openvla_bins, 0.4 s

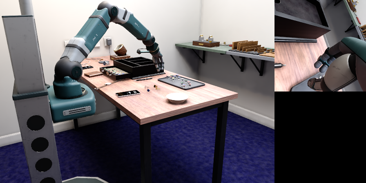R 147 -147 1543, 21 94 25, 44 -32 84, 25, tips 15 27 124, 21 66 125, 4 66 126. Base. Camera 419, -3 -95 -31

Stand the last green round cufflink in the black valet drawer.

180 134 138 125 133 126 51 128 132 127 128 126 127 128 126 127 128 128 128
